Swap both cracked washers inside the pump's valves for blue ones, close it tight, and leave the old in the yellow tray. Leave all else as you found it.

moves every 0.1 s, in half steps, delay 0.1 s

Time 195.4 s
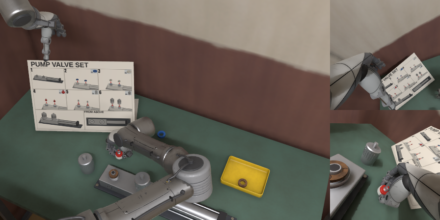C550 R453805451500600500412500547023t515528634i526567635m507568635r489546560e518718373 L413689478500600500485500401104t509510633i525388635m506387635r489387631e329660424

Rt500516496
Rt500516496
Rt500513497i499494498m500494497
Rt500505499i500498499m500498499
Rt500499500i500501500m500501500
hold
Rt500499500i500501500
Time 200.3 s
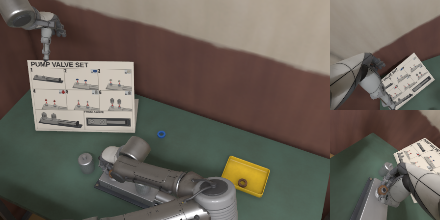C550 R452789421500600500417500556027t515528634i526570635m506573636r489544571e530706348 L413689478500600500485500401104t509510633i525388635m506387635r489387631e328660425

Rt500509498i499495499m500493498r500500497
Rt500507499i500496499m500494498r500500497
Rt500507499i500497499r500500497
Rt500507499r500500497
Rt500508498r500501497
R498492499t500507498r500501497
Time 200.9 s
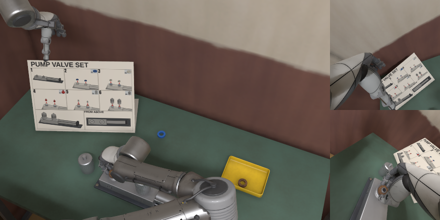C550 R452789421500600500417500556027t515528634i526569635m506572636r489544565e530706348 L413689478500600500485500401104t509510633i525388635m506387635r489387631e328660425

R498482499t500507498
R498474499502502499500t500508499r500501498
R499472498500504500500t500508499m500496499
R506460498500512500500t500508499r499501499
R515446500500522500500t500508499
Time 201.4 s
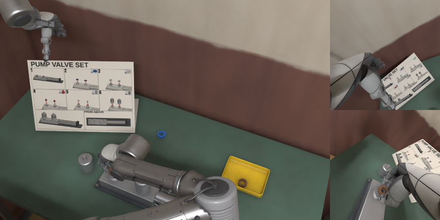C550 R452785421500600500418500557026t515528634i526569635m506571635r489546561e530704347 L413689478500600500485500401104t509510633i525388635m506387635r489387631e328660425

R540440501500534500500t500508498
R563440502500542500500t500509497i499496499m500495498
R574452503500544500500t500511497i499495499m500494498r500501499
R576470503500546500500t500511497
R585484504499552498500t500511498
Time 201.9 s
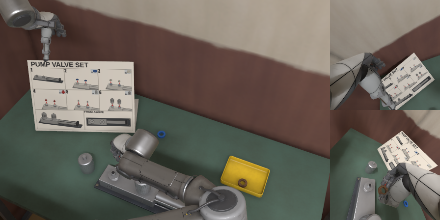C550 R466770421499600500441500581026t515528634i525570635m507571635r488546561e532694334 L413689478500600500485500401104t509510633i525388635m506387635r489387631e328660425

R593494506499560498500t500511498
R600504506500566500500t500511498
R602510505500570500500t500511498
R602516505501572498500t500511498
R602520505501574496500t500511497
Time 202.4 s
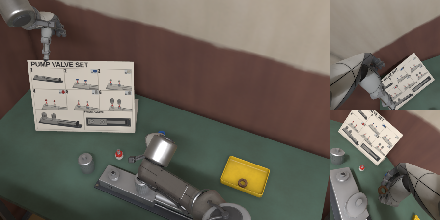C550 R492770423499600499495501600025t515529634i525569635m507571635r488547560e532690322 L413689478500600500485500401104t509510633i525388635m506387635r489387631e328660425

R600522506499574498500t500511497e500514515
R600524506499574498500t500511497
R600522506499574498500t500510498
R599522504499574498500t500510498
R597522505499574496500t500510498
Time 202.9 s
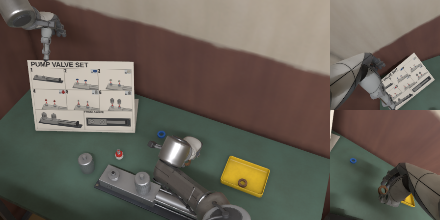C550 R521776425498600500562501579025t515529634i526570635m507571635r488547560e533693324 L413689478500600500485500401104t509510633i525388635m506387635r489387631e328660425

R598522507499572496500t500511497
R600522506499570496500t500511497
R600522506499568496500t500511497e495538554
R600522506499566498500t500511498e492540559
R600522506499562498500t500511498e487542562
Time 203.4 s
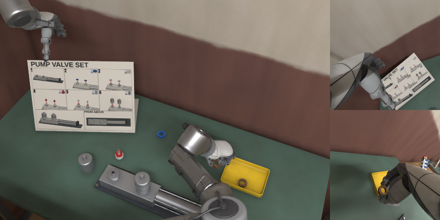C550 R549782426499600500597501522025t515529634i525569635m507571635r488547560e532702334 L413689478500600500485500401104t509510633i525388635m506387635r489387631e328660424

R595522505499556496500t500511498
R587524506499548496500t500511497
R564532504499538498500t500511497
R540542503499530498500t500511497
R519540501499520496500t499511498
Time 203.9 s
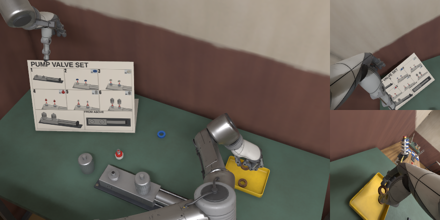C550 R574790427499600500596501473025t515529634i525569635m507571635r488547560e529713349 L413689478500600500485500401104t509510633i525388635m506387635r489387631e328660424

R504530501499510498500t499511498
R496516499t499509498i500497499m500495498
R495502497499500498500t499507498m500496498
Rt499507498
Rt499507498
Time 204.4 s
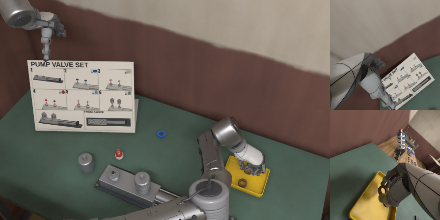C550 R577797428500600500593500463026t515528634i526569635m507571635r488547560e527719354 L413689478500600500485500401104t509510633i525388635m506387635r489387631e328660424

Rt499508498i499498500m500496499
Rt499508498r500499501
R498498499t499508499
Rt499507498i500497499
R498498499t499507498
